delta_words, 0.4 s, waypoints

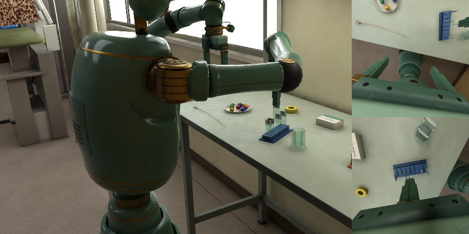R 330 447 1344, 0 100 0, -64 0 -77, 0. L 124 323 1426, 0 100 0, 43 0 -90, 110. Camera 577, -3 33 94, 100 7 0

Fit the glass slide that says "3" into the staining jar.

R right 10 up 55 near 28 ccw 16 open 1 L right 0
